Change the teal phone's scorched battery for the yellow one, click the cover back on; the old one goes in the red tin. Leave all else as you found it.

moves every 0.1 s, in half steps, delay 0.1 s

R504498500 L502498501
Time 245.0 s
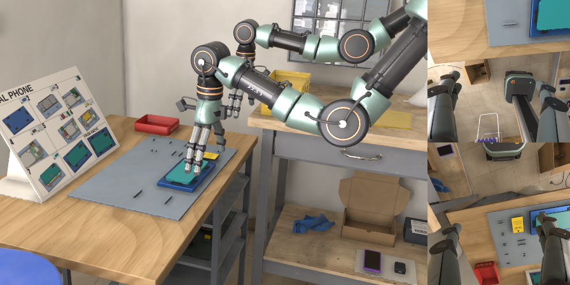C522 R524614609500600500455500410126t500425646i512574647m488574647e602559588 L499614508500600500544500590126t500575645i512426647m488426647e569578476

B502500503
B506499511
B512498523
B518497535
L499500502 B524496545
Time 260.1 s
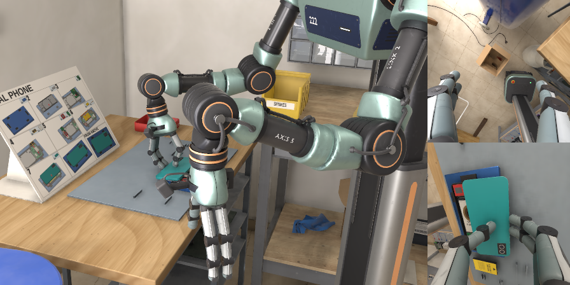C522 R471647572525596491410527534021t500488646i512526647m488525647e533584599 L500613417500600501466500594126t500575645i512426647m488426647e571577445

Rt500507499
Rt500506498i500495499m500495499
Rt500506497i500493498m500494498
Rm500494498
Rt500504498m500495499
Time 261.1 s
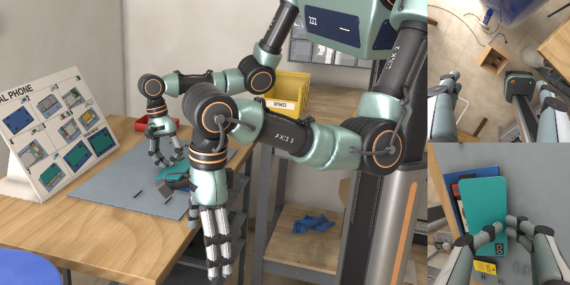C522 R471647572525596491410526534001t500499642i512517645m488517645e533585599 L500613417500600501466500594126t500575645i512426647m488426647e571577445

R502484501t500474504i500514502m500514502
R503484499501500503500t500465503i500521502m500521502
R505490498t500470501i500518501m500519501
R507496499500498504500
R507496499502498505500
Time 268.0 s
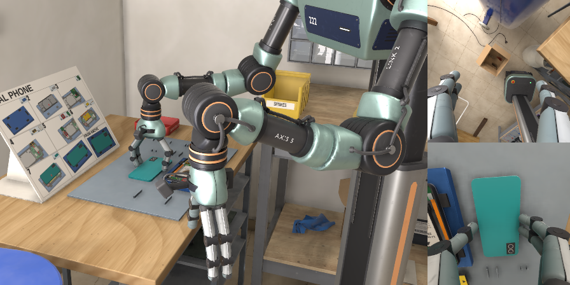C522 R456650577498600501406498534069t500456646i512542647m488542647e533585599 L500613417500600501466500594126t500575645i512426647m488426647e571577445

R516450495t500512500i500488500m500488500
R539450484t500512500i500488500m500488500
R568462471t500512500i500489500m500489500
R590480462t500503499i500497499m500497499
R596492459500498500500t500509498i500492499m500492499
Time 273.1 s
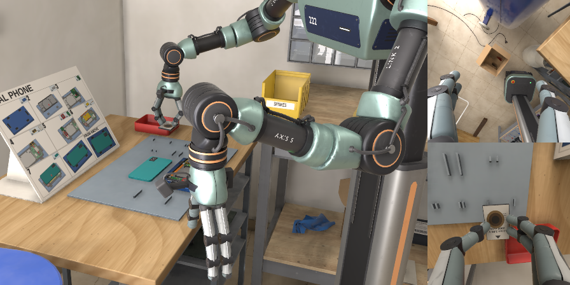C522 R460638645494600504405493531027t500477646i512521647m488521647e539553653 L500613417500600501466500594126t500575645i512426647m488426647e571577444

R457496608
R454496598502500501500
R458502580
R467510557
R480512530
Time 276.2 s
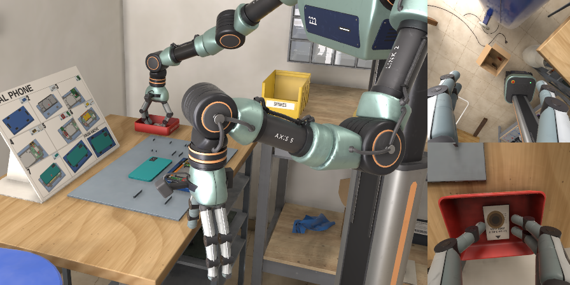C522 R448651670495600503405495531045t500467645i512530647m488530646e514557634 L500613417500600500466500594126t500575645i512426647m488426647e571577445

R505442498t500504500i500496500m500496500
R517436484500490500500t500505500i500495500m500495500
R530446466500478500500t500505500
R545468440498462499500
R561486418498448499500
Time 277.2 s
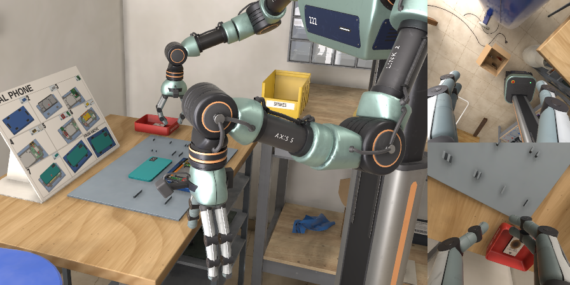C522 R469639641496600500405497468034t500474645i512525647m488525646e543548657 L500613417500600501466500594126t500575645i512426647m488426647e571577444

R566500408498438499500
R569502407499438497500
R569502407501440498500
R569502407501440498500
R569502407500440500500
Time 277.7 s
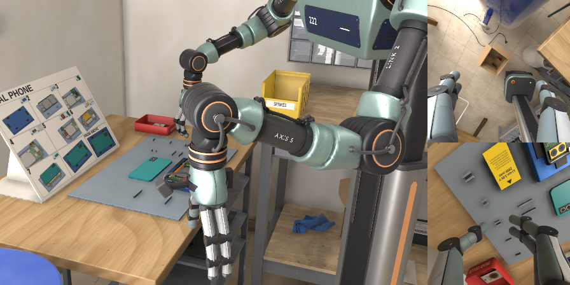C522 R486640617498600499436498423034t500474645i512525647m488525646e554556654 L500613417500600500466500594126t500575645i512426647m488426647e571577445

R557510421500450500500
R545518442501462498500
R528520462499476497500
R512518486
R501512498500498500500
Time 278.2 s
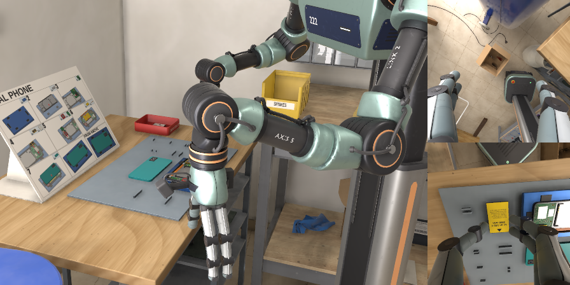C522 R498644601500600498467498406034t500474645i512525647m488525646e565569642 L500613417500600501466500594126t500575645i512426647m488426647e571577445

R499508502
hold
hold
hold
hold
hold
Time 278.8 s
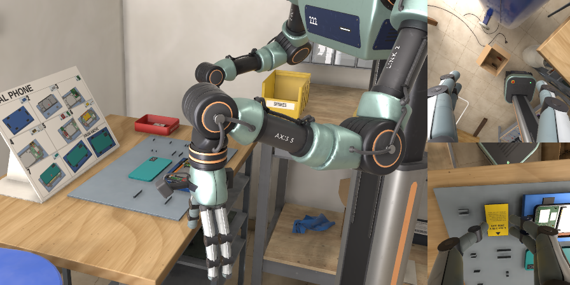C522 R497646601500600498467498406034t500474645i512525647m488525646e565570641 L500613417500600501466500594126t500575645i512426647m488426647e571577445

hold
R503500504
hold
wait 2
R501506498
R501514498500502500500
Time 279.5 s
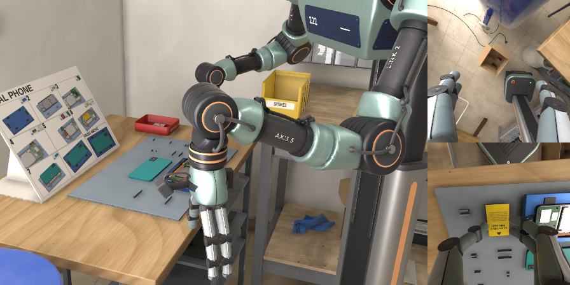C522 R498646601500600498467498406034t500474645i512525647m488525646e565570641 L500613417500600501466500594126t500575645i512426647m488426647e571577445

R500516500
R502514501
hold
hold
Rt500504500i500496500m500496500
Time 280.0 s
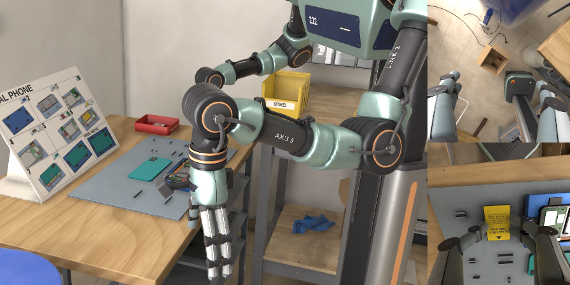C522 R497649601500600498466498406034t500474645i512525647m488525646e566572639 L500613417500600501466500594126t500575645i512426647m488426647e571577445

Ri500495500
Rt500505500i500495500m500495500
Rt500505500i500494500m500495500
Rt500505500i500494500m500501500
R502502501t500501500i500499500m500499500
Rt500506498i500494498m500495498
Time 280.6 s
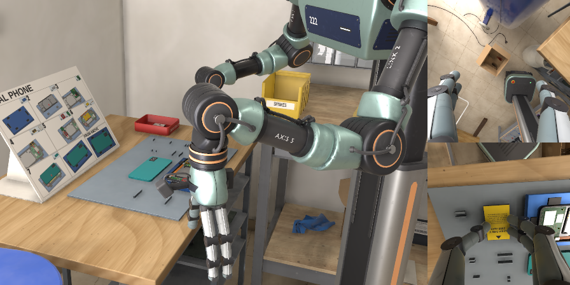C522 R497649601499600498466498406027t500477646i512522647m488522647e566572639 L500613417500600501466500594126t500575645i512426647m488426647e571577445

Rt500512495i500490496m500490497
Rt500517494i500486495m500486496
Rt500517494
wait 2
R502488501
R503474499500502500500
R498458490500512500500
R495450479500526500500
R488462465500542500500
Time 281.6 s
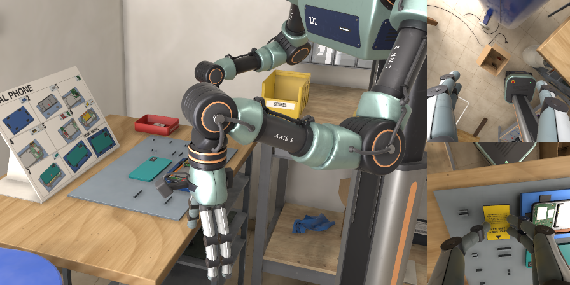C522 R497642599499600498458498409027t500477646i512522647m488522647e564570641 L500613417500600500466500594126t500575645i512426647m488426647e571577445

R485482454500556500500
R485496450500560500500
R484498447500562500500
R485498450500560500500
R484498452500560500500
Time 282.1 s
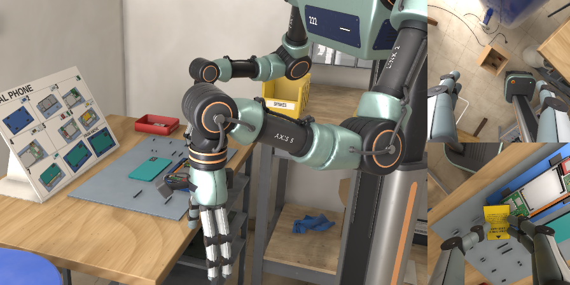C522 R492640587499600499418498443027t500477646i512522647m488522647e564582624 L500613417500600501466500594126t500575645i512426647m488426647e571577445

R484498452500560500500
R484498452501560503500
R485498450501560503500
R485498450500560500500
R485500450500560500500
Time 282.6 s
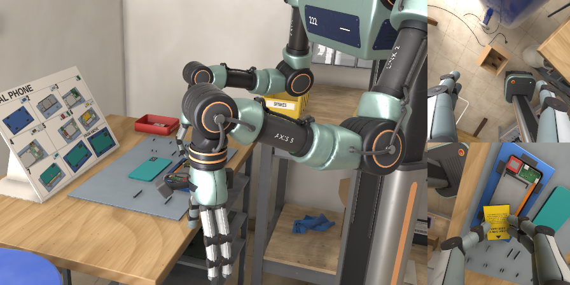C522 R487640574498600500400498495027t500477646i512521647m488522647e562588604 L500613417500600501466500594126t500575645i512426647m488426647e571577445

R483500454500558500500
R488508461500550500500
R490518471499538502500
R496522485499520502500
R500516496
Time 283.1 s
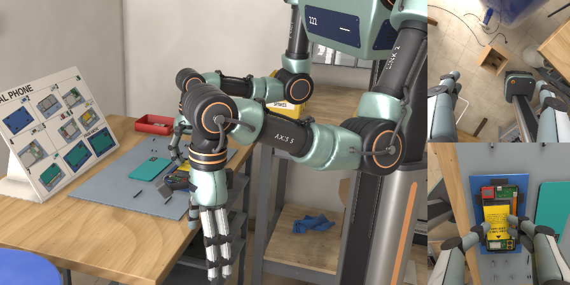C522 R484643564498600501406498533027t500477646i512521647m488522647e560590591 L500614417500600501466499594126t500575645i512426647m488426647e571577445

R502510501500502500500
hold
R501500503
R502500501
hold
hold
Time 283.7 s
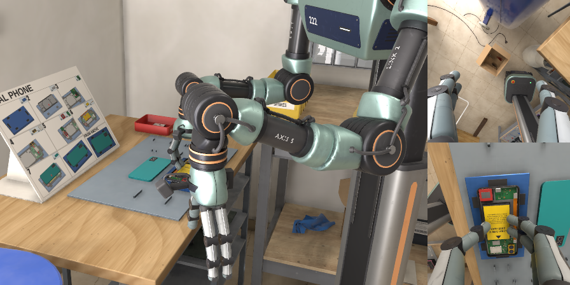C522 R484645564498600501406498534027t500477646i512521647m488522647e560590591 L500614417500600501466500594126t500575645i512426647m488426647e571577445

R501500503500498500500
R501502503
R501504503
R501506503
R503506504
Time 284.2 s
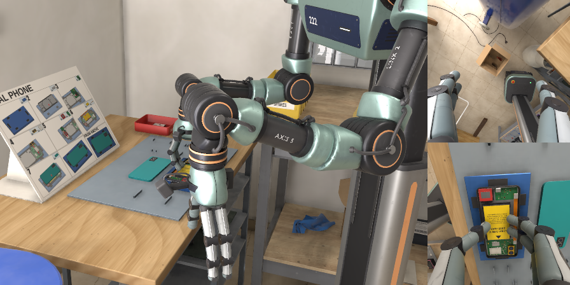C522 R484646565498600501406498533027t500477646i512521647m488522647e560590591 L500613417500600501466500594126t500575645i512426647m488426647e571577445

R503504504
R503504504
R503506504
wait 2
R502500501
R502496501
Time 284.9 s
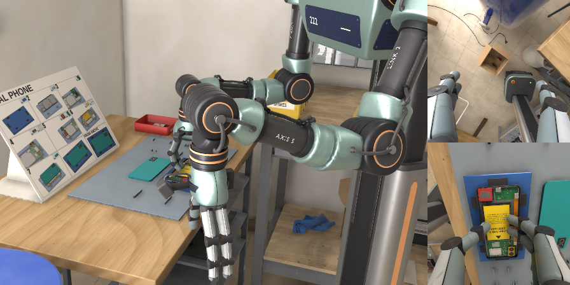C522 R484647565498600501406498533027t500477646i512522647m488522647e560590591 L500614417500600501466499594126t500575645i512426647m488426647e571577445

hold
hold
hold
hold
Rt500515495i500488496m500488496
Rt500508497i500494498m500494498
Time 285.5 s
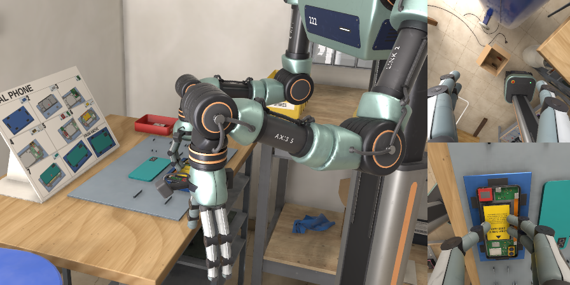C522 R484646565498600501406498533027t500477645i512522647m488522647e560590591 L500613417500600501466500594126t500575645i512426647m488426647e571577444

Rt500500499i500501499m500501499
Rt500497500i500503500m500503500
Rt500496500i500504500m500504500
Ri500503500m500503500
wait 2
R501494503
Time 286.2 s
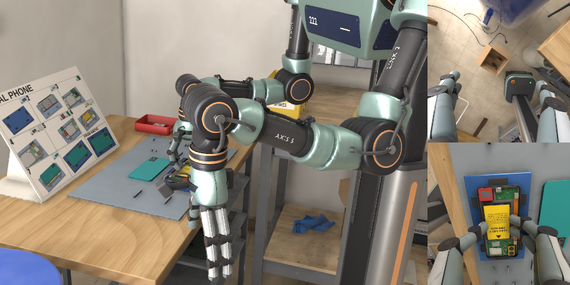C522 R484646565498600501406498533034t500473645i512525647m488525647e560590591 L500613417500600501466500594126t500575645i512426647m488426647e571577445

R501482503
R490476506t500492500i500509500m500509500
R471474514t500486500i500514500m500514500
R446480524
R422490535
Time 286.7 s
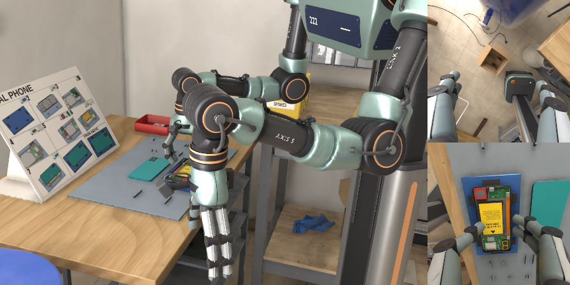C522 R478641567498600501406498533057t500462645i512536647m488536647e553589594 L500613417500600501466499594126t500575645i512426647m488426647e571577445

R412500541
R407502543
R421508537
R444516528499498502500
R470520516
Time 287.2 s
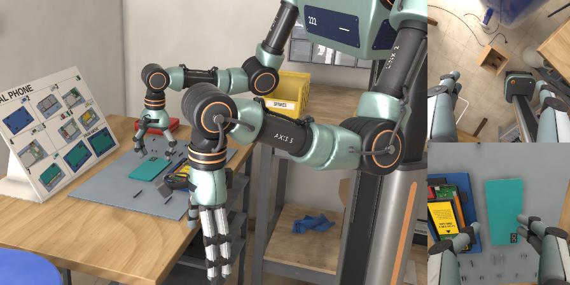C522 R456644577499600501406499533062t500460645i512539647m488539647e534585600 L500613417500600501466500594126t500575645i512426647m488426647e571577445

R488518507
R499512502
R503508499
R503504499
hold
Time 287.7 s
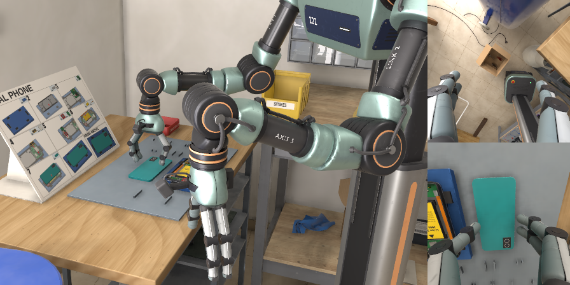C522 R455647578498600501406498533062t500460645i512539647m488539647e532584599 L500613417500600501466500594126t500575645i512426647m488426647e571577444

hold
hold
R502506501498502499500
R502516501
R500518500
R500512500
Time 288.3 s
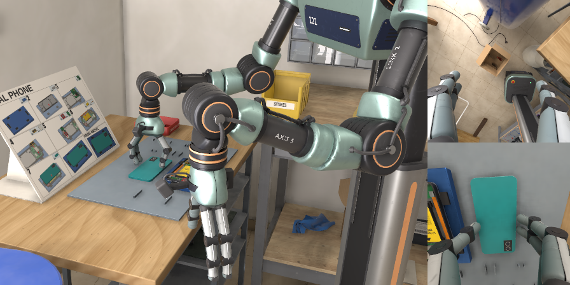C522 R454650577499600500406499534062t500460645i512539647m488539647e532584599 L500613417500600501466500594126t500575645i512426647m488426647e571577445

R502506501
hold
Rt500504500i500496500m500496500
Rt500505500i500495500m500495500
Rt500505500i500495500m500495500
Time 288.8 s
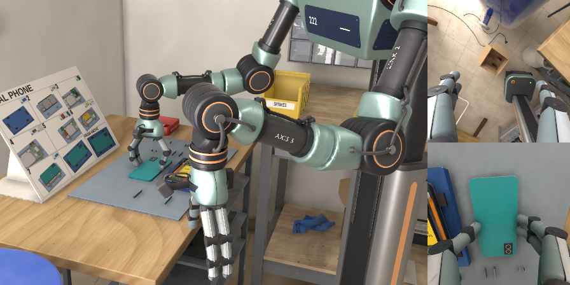C522 R455651577499600500406499534058t500461645i512536647m488537647e532584599 L500613417500600501466500594126t500575645i512426647m488426647e571577445

Rt500505500i500495500m500495500
Rt500501500i500495500m500495500
Ri500495500m500495500
Ri500499500m500495500
Rt500503500i500498500m500498500
Rt500511499i500493499m500493499
Rt500517497i500488498m500488498
Rt500520496i500486497m500486497
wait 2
R502488501
R504472500
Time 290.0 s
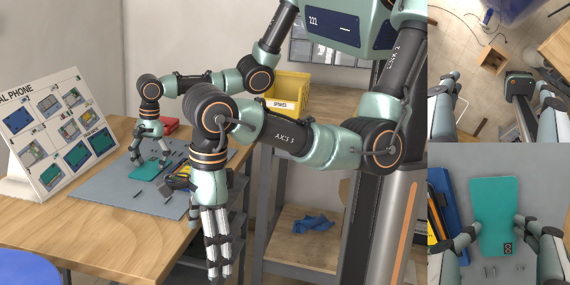C522 R455650577499600500406499534054t500462646i512533647m488533647e532584599 L500613417500600501466500594126t500575645i512426647m488426647e571577445

R513456497
R529450492
R558458482
R582476474
R596490469
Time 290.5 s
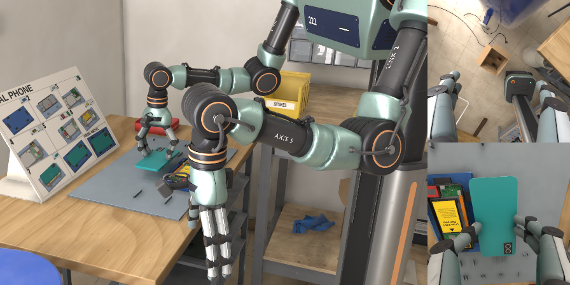C522 R465640574498600500406498534054t500462646i512533647m488533647e542587601 L500613417500600501466500594126t500575645i512426647m488426647e571577444

R594498468
R580506475
R558512482
R531516491
R511516496
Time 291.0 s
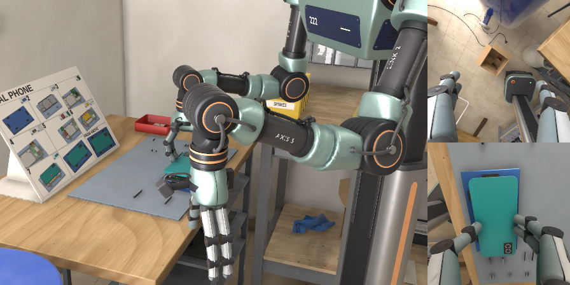C522 R483642568498600500406498534054t500462646i512533647m488533647e558589596 L500613417500600501466499594126t500575645i512426647m488426647e571577444

R503510499499500497500
R502504501
R501502503
hold
R502498501
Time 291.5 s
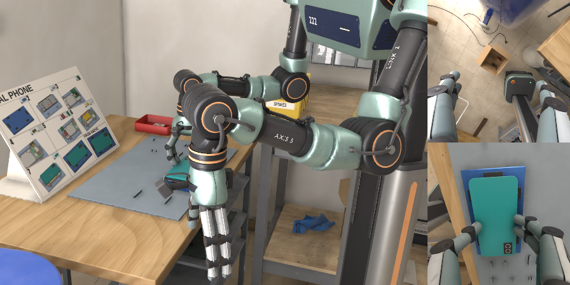C522 R483644568499600500406500534054t500462646i512533647m488533647e558589596 L500613417500600501466500594126t500575645i512426647m488426647e571577445

R502498501499500502500
hold
R502498501
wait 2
R500502500
R499506502
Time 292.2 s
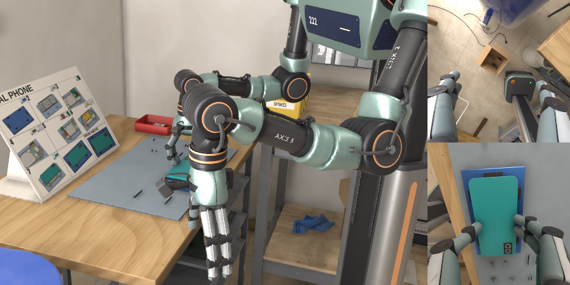C522 R483644568499600499406499534054t500462646i512533647m488533647e558589596 L500613417500600501466500594126t500575645i512426647m488426647e571577445

R501510503
R502512501
R502514501
R502508501
hold
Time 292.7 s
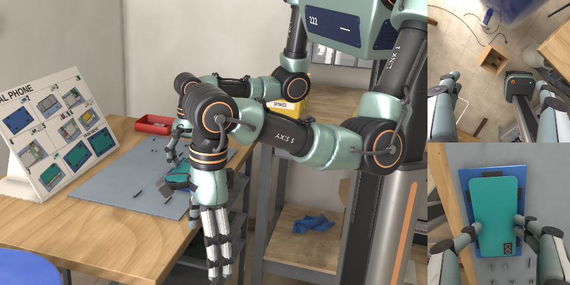C522 R483646568498600499406499533054t500462646i512533647m488533647e558589596 L500613417500600501466499594126t500575645i512426647m488426647e571577445

hold
R502502501
R502498501
R502496501
hold
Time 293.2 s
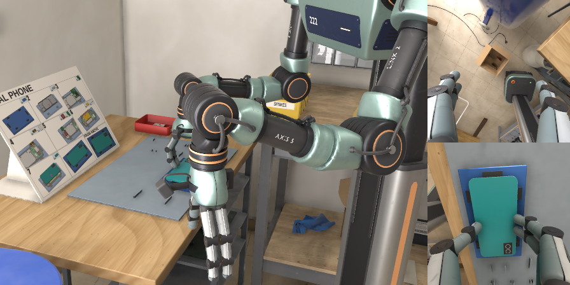C522 R483646568499600500406499533054t500462646i512533647m488533647e559590596 L500614417500600501466500594126t500575645i512426647m488426647e571577445

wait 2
Rt500515497i500491498m500491498
Rt500505499i500499499m500499499
Rt500499500i500505500m500505500
Rt500498500i500506500m500506500
Rt500497500i500506500m500506500
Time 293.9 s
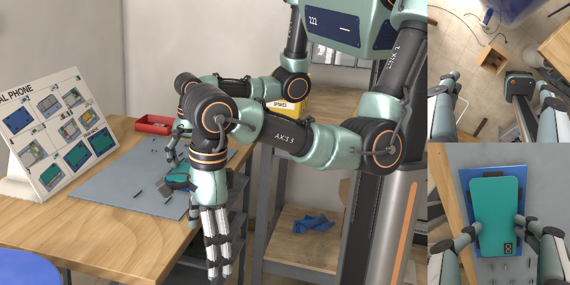C522 R483646568498600500406499534058t500461646i512536647m488536647e559589596 L500613417500600501466500594126t500575645i512426647m488426647e571577445

Ri500503500m500503500
Rt500499500
R502496501
R504474500
R509448500t500496500i500504500m500504500
R520424496t500488500i500513500m500513500
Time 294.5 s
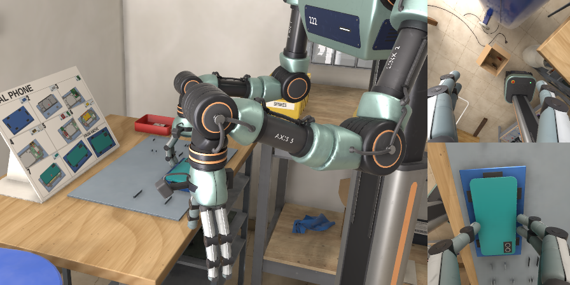C522 R483642568499600499406499534063t500459645i512539647m488539647e559589596 L500613417500600501466500594126t500575645i512426647m488426647e571577445

R529412492t500487500i500513500m500513500
R529424492
R521446493501500498500
R513474497
R504490500
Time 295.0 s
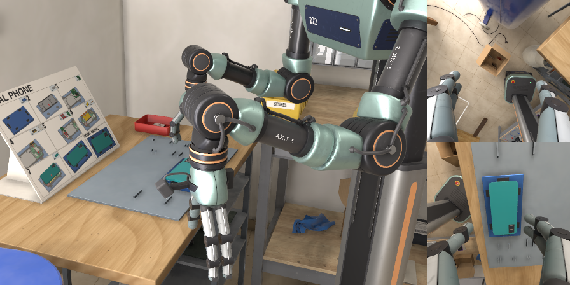C522 R489625566499600499406499534089t500446646i512552647m488552647e561590593 L500613417500600501466500594126t500575645i512426647m488426647e571577445

Ri500501500
hold
hold
hold
hold
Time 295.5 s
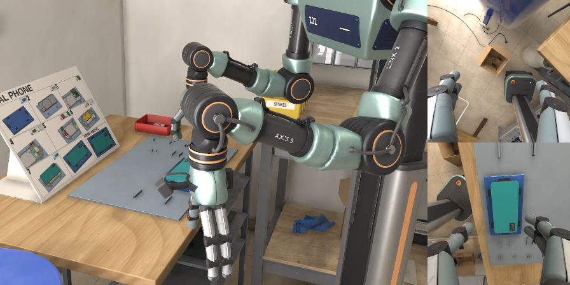C522 R489625566499600500406499534089t500446646i512553647m488552647e561590593 L500613417500600501466500594126t500575645i512426647m488426647e571577445

hold
hold
hold
hold
hold
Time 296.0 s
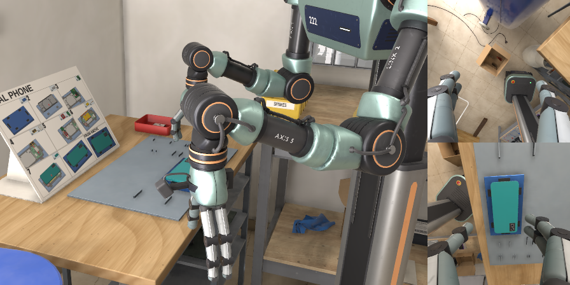C522 R489625566499600500406499534089t500446646i512553647m488552647e560590593 L500613417500600501466500594126t500575645i512426647m488426647e571577445

done
